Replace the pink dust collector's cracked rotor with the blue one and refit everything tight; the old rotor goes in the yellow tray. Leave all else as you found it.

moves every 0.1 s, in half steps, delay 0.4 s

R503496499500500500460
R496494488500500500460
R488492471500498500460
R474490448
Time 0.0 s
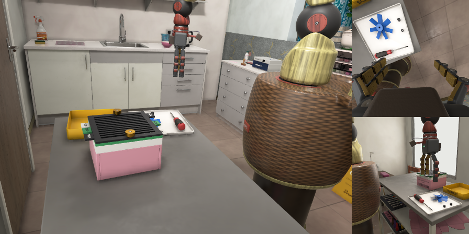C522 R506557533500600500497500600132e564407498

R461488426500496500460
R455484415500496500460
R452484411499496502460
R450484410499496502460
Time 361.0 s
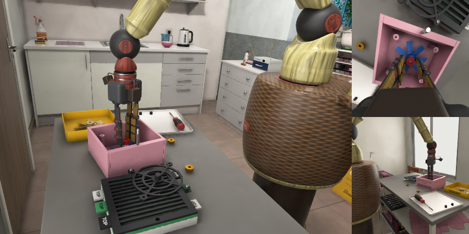C522 R467587428500600500450500413034e533437446

R503496503500544500500
R503496503500590500500
R503496503500610500500
R503496503500614500500
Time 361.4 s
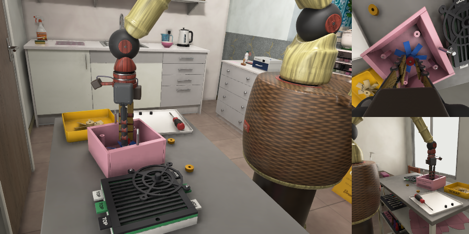C522 R467587427501600500509500400026e533437445

R503496503500614500500
R503496503500612500500
R504496502500612500500
R504496502500612500500
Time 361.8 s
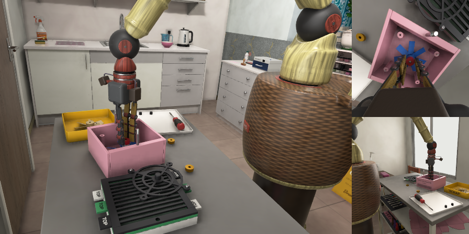C522 R467587427500600500446500416025e533437446

R504496502500612500500
R502496501500612500500
R502496501498612499500
R502496501498612499500
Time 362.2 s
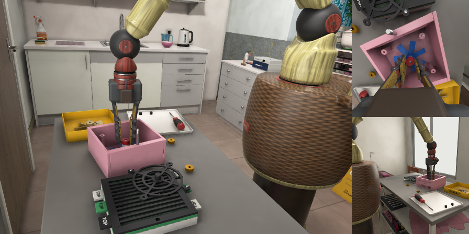C522 R467587428500600500401500485025e533437446

R502496501500612500500
R502496501500614500500
R500496500498614499500
R500496500498612499500
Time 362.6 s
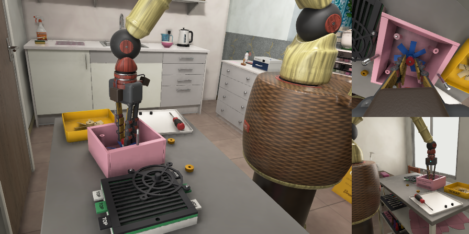C522 R467587428500600500423500563025e533436446

R499496502500612500500
R499496502500612500500
R499496502499612502500
R499496502499612502500
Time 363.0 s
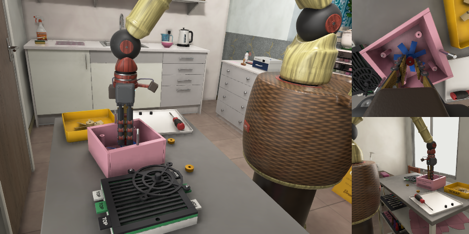C522 R467587428500600500496500600025e533437445

R499496502500612500500
R499496502500614500500
R499496502499614502500
R499496502499612502500
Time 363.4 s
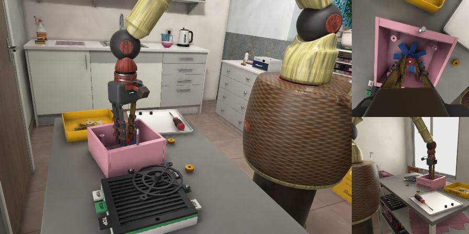C522 R467587427500600501572500569025e533437445

R500496504500612500500
R500496504500612500509
R500496504500612500500
R500496504502606501500
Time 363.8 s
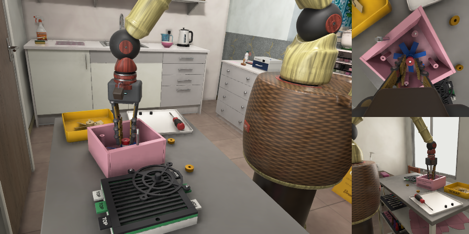C522 R467587427500600500600500492025e533437445

R500496504502566501500
R501498503500524500500
R504498502
hold
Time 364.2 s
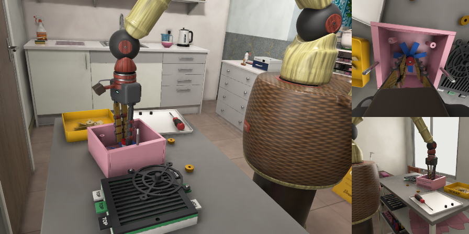C522 R467587427501600500561500420026e533437446

hold
hold
hold
R502496501499452502500
R502496501499406502500
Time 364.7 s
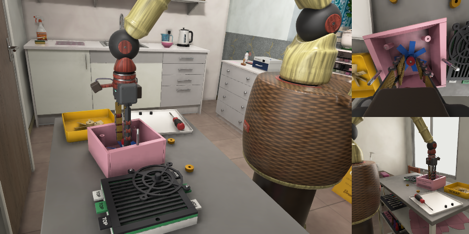C522 R467587428501600500543500410034e533437445

R503496503500388500500
R503496503500388500500
R501498503500388500500
R502498501500388500500
R502496501500388500500
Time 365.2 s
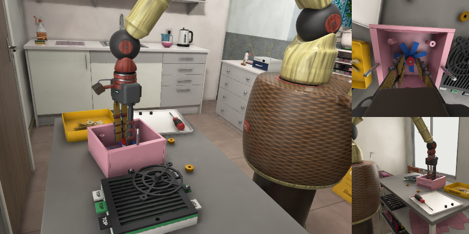C522 R467587427500600500572500430034e533437445

R504496502499388502500
R503496503499388502500
R503496503500388500500
R501496503500388500500
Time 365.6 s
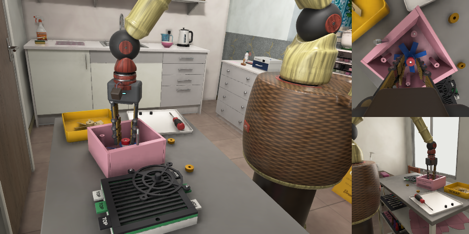C522 R467587428500600501600500507034e533437445

R502496501500388500500
R502496501500386500500
R501496503500386500500
R501496503500388500500
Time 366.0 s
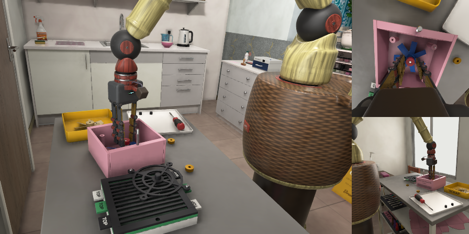C522 R467587428500600500561500579034e533436445

R501496503500388500500
R504496502499388502500
R504498502499388502500
R503496503500388500500
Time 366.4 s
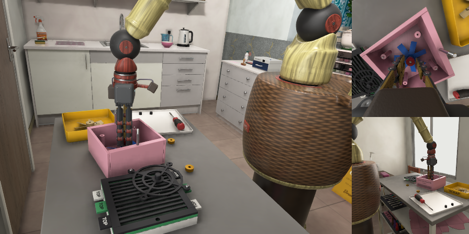C522 R467587427500600500480500598034e533437445

R501496503500388500500
R501496503500388500500
R502498501500388500500
R502496501499388502500
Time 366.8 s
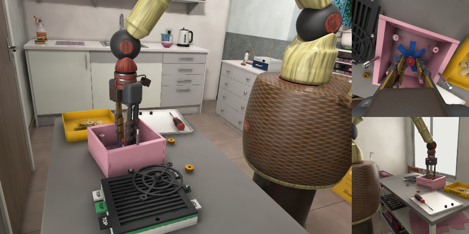C522 R467587427500600500414500551034e533437446

R504496502499388502500
R503496503500388500500
R501496503500388500484
R502496501499388502500
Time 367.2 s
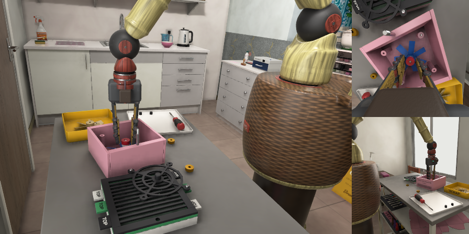C522 R467587428501600500405501469034e533437445

R504498502499394502500
R504496502500434500500
R501496503500476500500
hold
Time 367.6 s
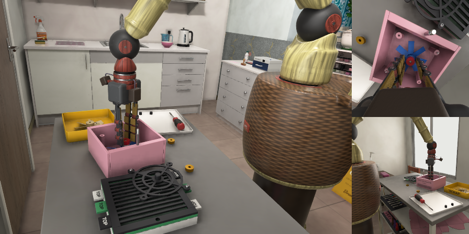C522 R467587428501600500460500408034e533437445

hold
hold
hold
R503498503500550500490
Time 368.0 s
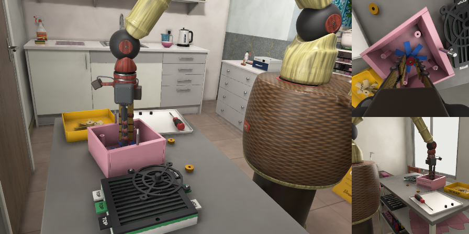C522 R467587427500600500510500400026e533437445

R503500503500598500500
R503500503500616500500
R503500503500616500500
R503500503500616500500
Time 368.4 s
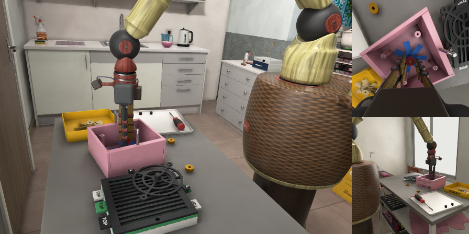C522 R467587427500600500510500401025e533437445

R503500503500616500500
R502500501498616499500
R502500501498618499500
R502500501500618500500
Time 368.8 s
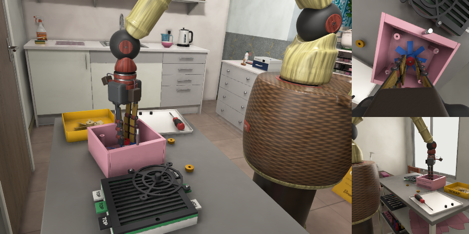C522 R467587427500600500436500423025e533437445

R502500501500616500500
R502500501498616499500
R502500501498612499500
R502500501500584500500
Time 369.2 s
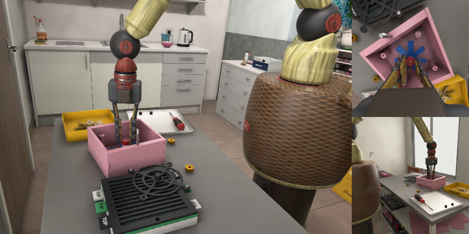C522 R467587428500600500400500499024e533437446

R500500500500556500500
R499500502498542499500
R499500502498540499500
R499500502499538502500
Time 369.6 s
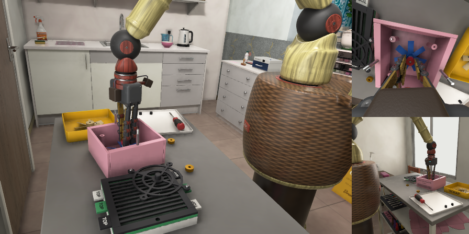C522 R467587428500600500434500575024e533437445

R500500500499544502500
R500500500499572502500
R499500502500600500500
R499500502500612500500
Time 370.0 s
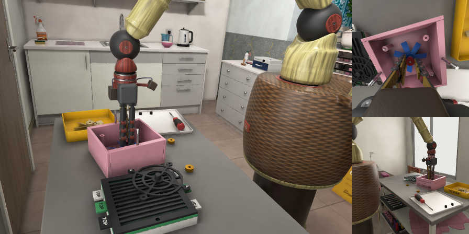C522 R467587428500600500465500594024e532437445

R499500502499616502500
R499500502499618502500
R499500502500618500500
R499500502500618500500
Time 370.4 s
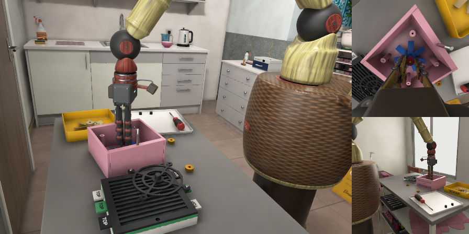C522 R467587428500600500517500599024e532437445

R502496501500466500500
hold
hold
R501496503499486502500
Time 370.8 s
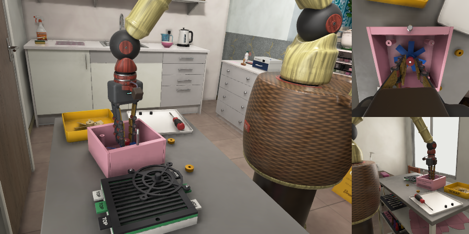C522 R467587428501600500586499551024e532437445

hold
R501496503499512502500
R501498503499542502500
R501498503499556502500
